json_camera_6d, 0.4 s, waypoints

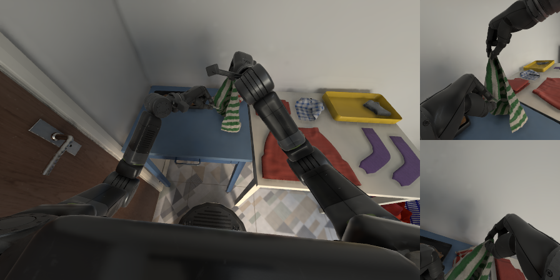R 76 -243 520, -18 -4 98, 21 -98 0, 0, tips 13 41 123, 18 50 123, 6 45 63, -10 43 56, -22 41 51. L 6 -146 586, 63 30 72, -39 92 -3, 0, tips 15 -38 125, 17 -52 126, 6 -45 63, -10 -43 56, -22 -42 51. Base. Head 5 55. Camera 1373, 0 -54 -84
{"right": {"position": [0.076, -0.243, 0.520], "rotation": [-0.963, -0.202, -0.181, 0.206, -0.979, -0.004], "gripper": 0.000, "thumb": [0.013, 0.041, 0.123], "index": [0.018, 0.050, 0.123], "middle": [0.006, 0.045, 0.063], "ring": [-0.010, 0.043, 0.056], "little": [-0.022, 0.041, 0.051]}, "left": {"position": [0.006, -0.146, 0.586], "rotation": [0.666, 0.261, -0.698, -0.394, 0.918, -0.033], "gripper": 0.000, "thumb": [0.015, -0.038, 0.125], "index": [0.017, -0.052, 0.126], "middle": [0.006, -0.045, 0.063], "ring": [-0.010, -0.043, 0.056], "little": [-0.022, -0.042, 0.051]}, "base": [0.000, 0.000, 0.000], "head": [0.087, 0.958]}

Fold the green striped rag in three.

{"right": {"position": [0.076, -0.243, 0.520], "rotation": [-0.961, -0.189, -0.203, 0.193, -0.981, 0.001], "gripper": 0.000, "thumb": [0.016, 0.053, 0.118], "index": [0.019, 0.041, 0.119], "middle": [0.006, 0.045, 0.063], "ring": [-0.010, 0.043, 0.056], "little": [-0.022, 0.042, 0.051]}, "left": {"position": [-0.002, -0.152, 0.581], "rotation": [0.667, 0.252, -0.701, -0.384, 0.923, -0.033], "gripper": 0.000, "thumb": [0.020, -0.077, 0.104], "index": [0.025, -0.015, 0.103], "middle": [0.006, -0.045, 0.063], "ring": [-0.011, -0.042, 0.056], "little": [-0.021, -0.040, 0.052]}, "base": [-0.001, 0.000, 0.000], "head": [0.087, 0.957]}
